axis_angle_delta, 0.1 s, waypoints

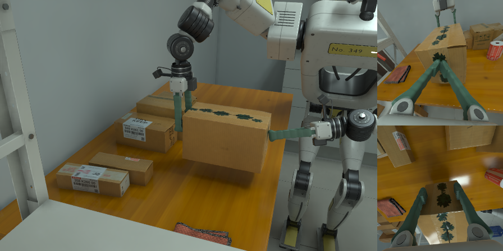R 621 -539 171, 0 7 -100, -100 2 0, 75. L 626 -248 174, 19 -96 -22, -92 -10 -37, 0. Camera 1581 -205 641, -86 -28 -43, -32 95 2

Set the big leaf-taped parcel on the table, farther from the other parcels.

right position: 0.0 0.6 -4.6; rotation: 0.38 -0.38 0.85 0.8; gripper: 7.5
left position: -0.2 -0.8 -4.5; rotation: -0.90 0.36 0.24 0.6
